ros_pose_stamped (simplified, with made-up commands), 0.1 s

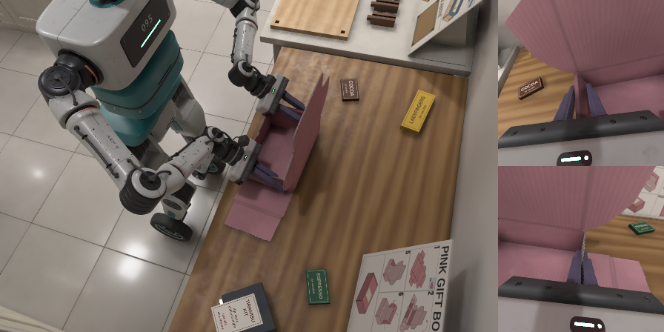R 540 -123 29, 82 -1 -58, -1 -100 0, 2. L 536 113 59, 79 5 -61, -1 -99 -10, 28. Base. Camera 759 -615 1133, -27 41 -87, 92 38 -10
right_pose: {position: {x: 0.5396, y: -0.1235, z: 0.0286}, orientation: {x: 0.888, y: -0.005, z: 0.460, w: 0.002}}
right_gripper: {position: 0.0025}
left_pose: {position: {x: 0.5364, y: 0.1127, z: 0.0593}, orientation: {x: -0.896, y: 0.029, z: -0.442, w: 0.043}}
left_gripper: {position: 0.0276}
base: {forward: 0.0000, left: 0.0000, turn_left: 0.000}

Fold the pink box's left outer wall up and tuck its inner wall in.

right_pose: {position: {x: 0.5375, y: -0.1239, z: 0.0170}, orientation: {x: 0.888, y: 0.000, z: 0.460, w: -0.002}}
right_gripper: {position: 0.0000}
left_pose: {position: {x: 0.5373, y: 0.1193, z: 0.0534}, orientation: {x: -0.897, y: 0.035, z: -0.436, w: 0.063}}
left_gripper: {position: 0.0003}
